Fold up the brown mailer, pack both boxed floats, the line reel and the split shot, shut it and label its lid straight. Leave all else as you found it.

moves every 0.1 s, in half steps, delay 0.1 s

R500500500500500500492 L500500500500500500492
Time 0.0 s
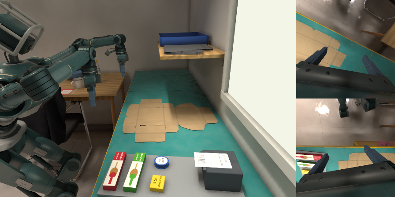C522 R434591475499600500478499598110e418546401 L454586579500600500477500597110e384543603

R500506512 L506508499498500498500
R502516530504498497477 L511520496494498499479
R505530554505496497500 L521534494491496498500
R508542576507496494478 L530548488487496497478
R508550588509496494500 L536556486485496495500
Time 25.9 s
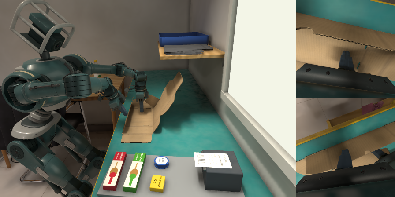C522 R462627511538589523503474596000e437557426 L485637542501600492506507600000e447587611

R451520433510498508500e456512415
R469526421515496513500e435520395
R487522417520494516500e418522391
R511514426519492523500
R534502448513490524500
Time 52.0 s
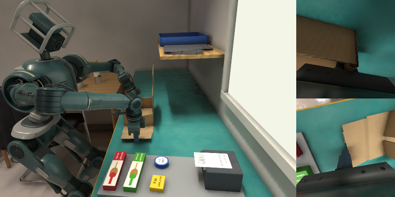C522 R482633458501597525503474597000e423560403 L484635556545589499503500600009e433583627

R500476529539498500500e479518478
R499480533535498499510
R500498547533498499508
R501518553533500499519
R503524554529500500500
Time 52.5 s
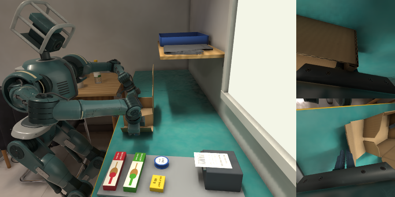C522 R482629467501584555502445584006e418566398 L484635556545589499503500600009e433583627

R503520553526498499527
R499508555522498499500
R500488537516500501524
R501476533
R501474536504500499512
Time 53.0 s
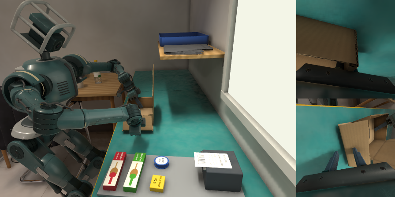C522 R483630478502571570502430571048e420575399 L484635557545589499503500600009e433583627

R501474545
R502478549
R503480553e525480523
R502480557498498500500
R500488567490498502500
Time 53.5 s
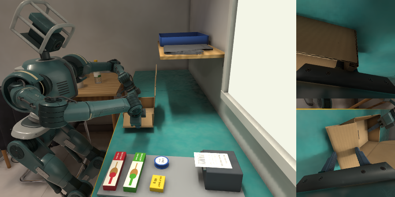C522 R483623488503571570502430571057e423571402 L484635557545589500502499600009e433583627

R501498561482500502497
R500504567478498501500
R499506572482498502500
R495512554492498502500 L501510485498502498500
hold
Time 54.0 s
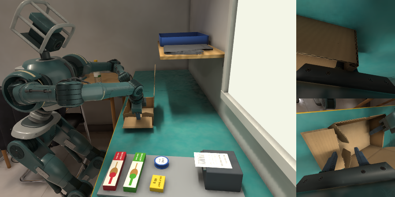C522 R483621503501585553502447585054e433560416 L484635557545589499502500600009e433583627

hold
hold
hold
hold
hold
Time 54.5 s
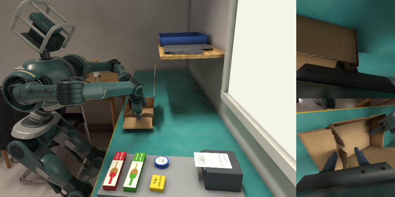C522 R483621503502584554501446584054e434560417 L484635557545589500502499600009e433583627

hold
R502502500
hold
hold
hold
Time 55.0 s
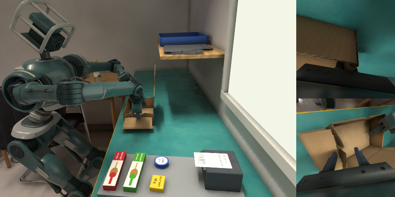C522 R483621503502584554501446584054e434560417 L484635557545589500502499600009e433583627

hold
hold
hold
R502486498
R501468494
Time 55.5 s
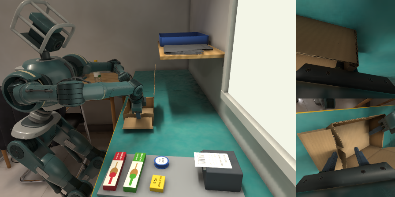C522 R483621503501584554501446584054e434560417 L484635557545589499502499600009e433583627

R499446486e487472488
R499436478502502500493e482466483
R498448462504502501500
R498464441506500501494
R498482431508500500493
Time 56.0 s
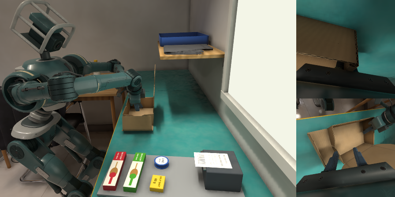C522 R483607496502583556502444583043e430554413 L484635556545589499503500600009e434583627

R499488427510500500494
R499492427510500500494
R497492429508500500494e465514460
R498494441506498501496e472506471
R500496459504498501500
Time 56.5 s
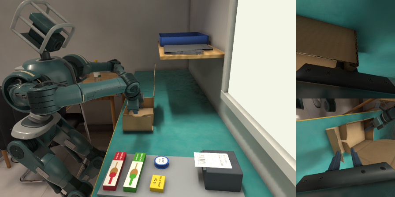C522 R482604477502578563502437578030e419558400 L484635556545589499503500600009e433583627

R500500480502500502500
hold
R502500500
hold
R502504500500500500494
R502518498502500500500
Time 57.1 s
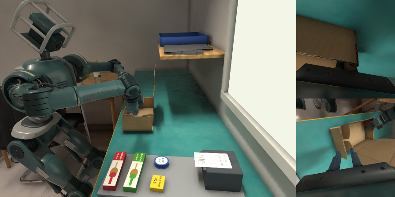C522 R482603473502577564502436577030e417559397 L484635556545589499503500600009e434583627

R501538494502500500494
R500560492504500499500
R500578490504500501494
R501582494
R502582500502500500496e505530503
